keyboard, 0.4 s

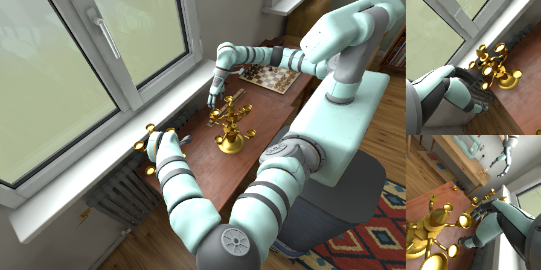R -1 605 652, 2 100 2, -64 2 -77, 53, tips 13 7 104, 20 72 105, 6 72 105. L -207 567 346, 0 100 0, 76 0 -65, 56, tips 13 -5 104, 20 -74 105, 6 -74 105. Base. Camera 909, -9 79 61, 99 11 0

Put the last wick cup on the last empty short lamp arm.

R> d52 r4 w89 e1 L> d1 f108 s5
